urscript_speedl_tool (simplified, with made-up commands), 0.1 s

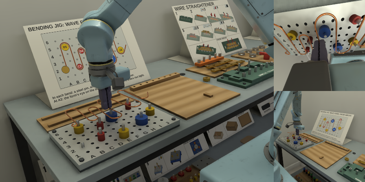R -102 292 658, 0 100 0, 74 0 68, 2. Camera 368, -2 37 93, 100 6 0

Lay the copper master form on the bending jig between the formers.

speedl(in_tool([-0.095, -0.012, 0.006, 0.00, 0.00, 0.00]), a=5)
rq_move(255)
